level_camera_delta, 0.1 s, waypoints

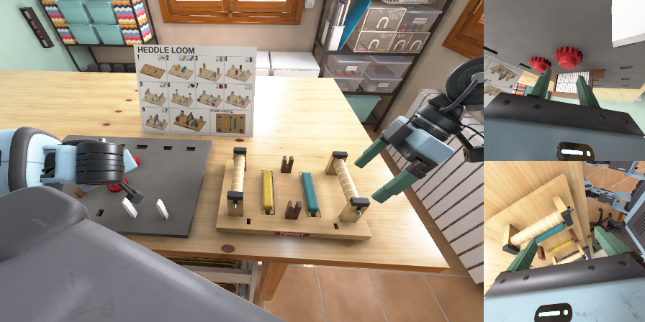R 265 320 274, -46 88 -13, -20 -24 -95, 110. L -348 406 359, -47 71 52, -75 -1 -67, 49. Base. Head 24 45. Camera 473, 0 71 71, 100 0 0

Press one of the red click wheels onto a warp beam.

R470500530507490482500 L499499499500500500500 B500500500 E499500
